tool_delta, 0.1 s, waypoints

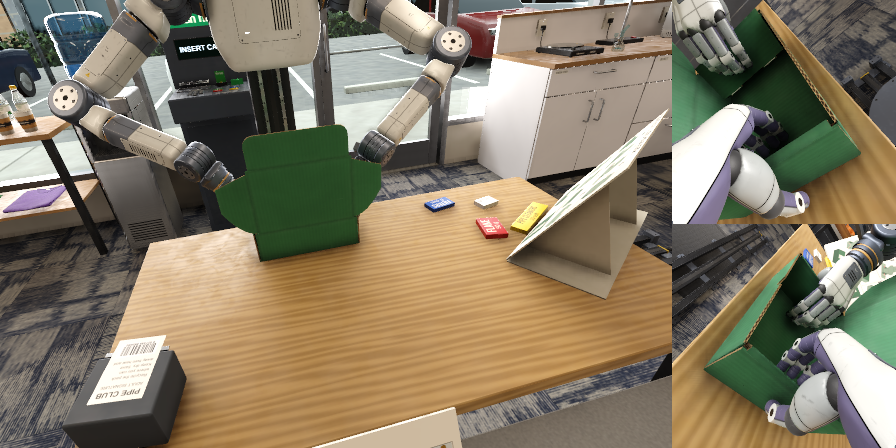R -230 479 788, 11 98 -18, 97 -6 23, 35, tips 15 24 124, 21 74 125, 4 74 125, -13 71 122, -27 73 109. L -22 510 835, 3 100 0, 97 -3 23, 63, tips 15 -7 124, 21 -86 125, 4 -84 125, -12 -79 122, -28 -81 109. Base. Camera 528, -4 53 85, 100 7 0

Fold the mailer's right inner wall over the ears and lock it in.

R496496517491481503491t500505499i500493499m500496500r500496500l500496500 L501502515495500501483t500492500i500507500m500501500r500500500l500500500 B500500500
